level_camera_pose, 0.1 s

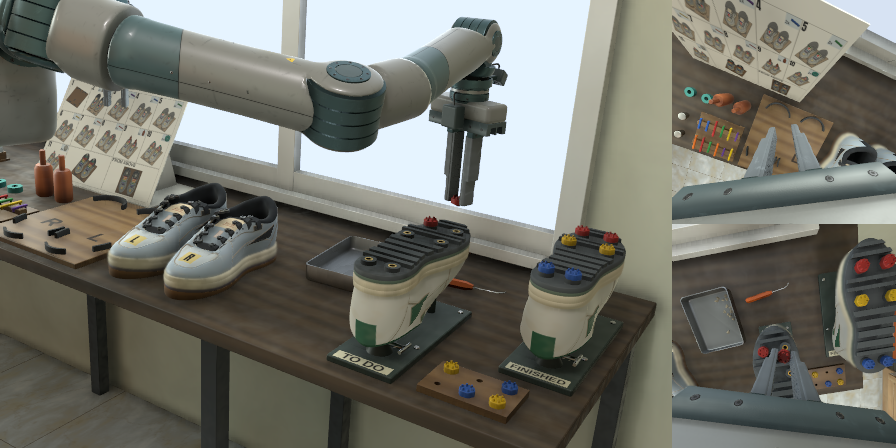R 232 402 1308, 1 100 0, 63 -1 -78, 23. L -479 377 1819, 0 100 -1, 100 0 -4, 28. Base. Camera 637, 2 33 94, 100 -6 0
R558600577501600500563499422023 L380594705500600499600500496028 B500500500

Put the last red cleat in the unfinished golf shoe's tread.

R558600577501600500563500422000
